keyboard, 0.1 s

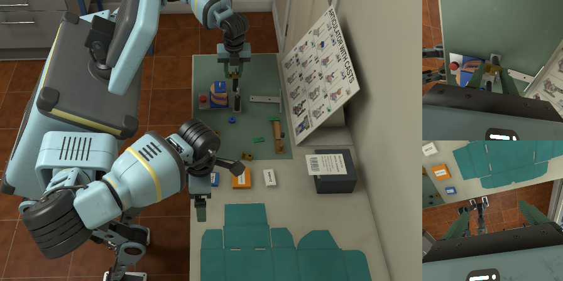R -36 928 583, 0 100 0, 2 0 -100, 110. L 64 1111 1202, 1 100 1, 100 -1 3, 36. Base. Camera 1206, -1 78 63, 100 1 0

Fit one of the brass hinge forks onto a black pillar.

L> f2 x10
